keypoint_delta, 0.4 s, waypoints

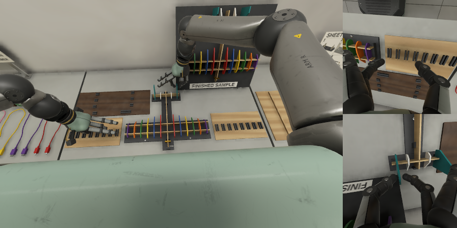R 33 594 480, -14 98 -13, -99 -15 -4, 11, tips 0 -16 145, 23 103 129, 0 13 146, -23 103 129. L -350 574 199, 14 99 1, -99 14 -6, 69, tips 0 44 145, 23 -101 131, 0 -42 147, -23 -102 129. Base. Camera 683, 0 90 45, 100 0 0

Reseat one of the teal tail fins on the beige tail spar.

R498501501499499498508501498t500500500i500500500m500500501r500500500 L500500499494501502503500502t500500500i500498498m500500500r500501501 B500500500
